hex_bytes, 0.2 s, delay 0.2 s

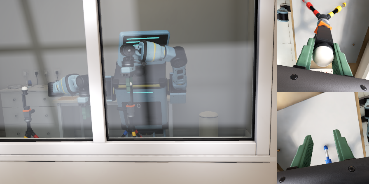R -322 426 1666, -1 100 0, 22 0 98, 38. L -60 261 1594, 1 100 0, -26 1 -97, 31. Base. Camera 643, -1 17 98, 100 4 0

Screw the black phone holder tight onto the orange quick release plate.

800800800800800800A768047FE7D9800800800C11800800800
